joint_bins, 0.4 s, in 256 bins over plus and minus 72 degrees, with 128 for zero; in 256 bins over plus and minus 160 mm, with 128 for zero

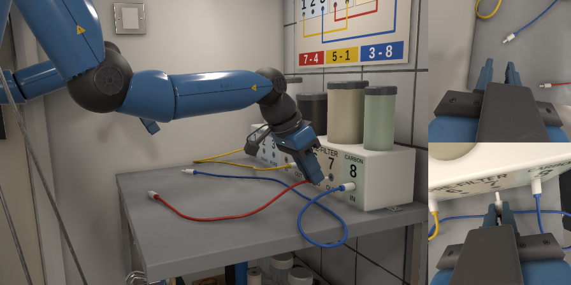R joints -12 18 74 -6 -63 13, 642 -119 55, 49 1 -87, 0 -100 -1, 13. L joints 4 -28 136 0 -80 -4, 363 237 140, 48 3 -88, 2 -100 -3, 26. Torso joints 747. Camera 199 -763 277, 32 93 -18, 94 -33 -4

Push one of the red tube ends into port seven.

128 131 124 126 129 129 1 128 128 128 128 128 128 71 128
